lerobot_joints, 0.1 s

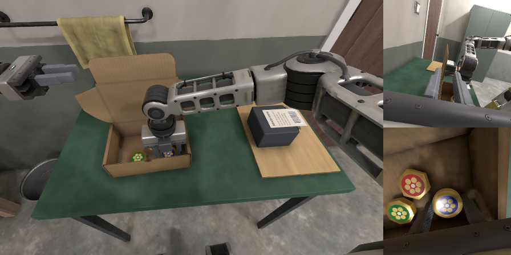R joints 79 9 -102 88 79 -76 80, 404 22 22, 0 0 -100, 1 -100 0, 54. L joints 95 54 -122 67 19 81 65, 506 219 256, 1 -100 0, -100 -1 0, 24. Torso joints 391. Base. Head -8 50. Camera 117 -11 480, 64 -9 -77, -14 -99 0
{"right_j1.pos": 78.8, "right_j2.pos": 9.2, "right_j3.pos": -101.8, "right_j4.pos": 87.7, "right_j5.pos": 79.0, "right_j6.pos": -76.1, "right_j7.pos": 80.1, "right_grip.pos": 49, "left_j1.pos": 94.8, "left_j2.pos": 53.7, "left_j3.pos": -121.7, "left_j4.pos": 67.3, "left_j5.pos": 18.7, "left_j6.pos": 80.8, "left_j7.pos": 65.3, "left_grip.pos": 22, "t1.pos": 391.4, "forward.pos": 0.0, "left.pos": 0.0, "turn_left.pos": 0.0, "pan.pos": -8.1, "tilt.pos": 49.9}

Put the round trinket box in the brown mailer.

{"right_j1.pos": 78.4, "right_j2.pos": 9.0, "right_j3.pos": -101.9, "right_j4.pos": 87.2, "right_j5.pos": 78.9, "right_j6.pos": -75.9, "right_j7.pos": 79.9, "right_grip.pos": 59, "left_j1.pos": 94.7, "left_j2.pos": 53.6, "left_j3.pos": -121.7, "left_j4.pos": 67.2, "left_j5.pos": 18.7, "left_j6.pos": 80.9, "left_j7.pos": 65.2, "left_grip.pos": 22, "t1.pos": 391.4, "forward.pos": 0.0, "left.pos": 0.0, "turn_left.pos": 0.0, "pan.pos": -8.0, "tilt.pos": 49.9}
